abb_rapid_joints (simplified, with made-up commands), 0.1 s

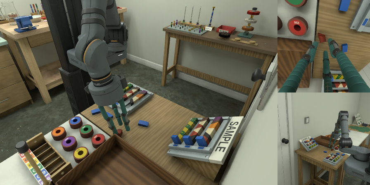R joints -13 66 33 105 6 47 -131, 491 -233 50, 19 9 -98, -78 62 -9, 38. Torso joints 732. Base. Camera 829 -522 531, -52 61 -59, 76 64 -1
MoveAbsJ [-12.6,65.5,33.5,104.8,5.8,47.5,-131.0], v10, fine, tool0;
g_MoveTo 37.7;
Set_torso [732.1];
Set_base [0.0,0.0,0.0];

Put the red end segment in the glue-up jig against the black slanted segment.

MoveAbsJ [-12.9,65.8,34.0,105.0,6.3,46.6,-131.0], v20, fine, tool0;
Set_base [0.0,-0.1,0.0];
